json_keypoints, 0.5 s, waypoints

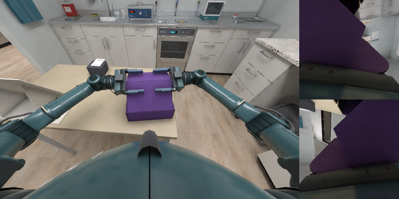R 503 -33 988, -9 100 -1, -92 -8 -39, 95. L 496 40 990, 9 -100 -2, 91 8 40, 95. Base. Head 0 49. Camera 108 0 1296, 66 0 -75, 0 -100 0
{"right": {"points": [513.1, -152.1, 990.1, 555.6, -27.7, 1011.1, 449.8, -37.5, 965.9]}, "left": {"points": [485.2, 159.8, 991.6, 548.7, 44.8, 1012.6, 443.8, 35.9, 966.6]}, "base": [0.0, 0.0, 0.000], "head": [0.000, 0.849]}

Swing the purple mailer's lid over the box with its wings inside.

{"right": {"points": [544.2, -145.9, 938.4, 591.9, -21.5, 938.7, 476.8, -31.0, 938.7]}, "left": {"points": [517.2, 160.2, 939.3, 586.5, 46.6, 939.4, 472.2, 35.0, 938.9]}, "base": [-0.3, 0.3, 0.000], "head": [0.002, 0.848]}
